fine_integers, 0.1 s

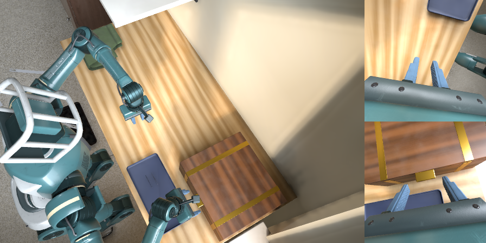R 415 -365 123, 57 -1 -82, -1 -100 1, 75. L 381 28 163, 1 0 -100, -100 1 -1, 28. Base. Camera 221 -516 1284, 25 36 -90, 87 -48 5
41460,-36543,12300,29922,-79,9317,7496,38072,2772,16325,-22122,22260,-141,2779,0,0,0

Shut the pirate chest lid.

39965,-35641,14102,29935,-77,9271,7496,38080,2778,16320,-22122,22259,-142,2779,2,-1,0
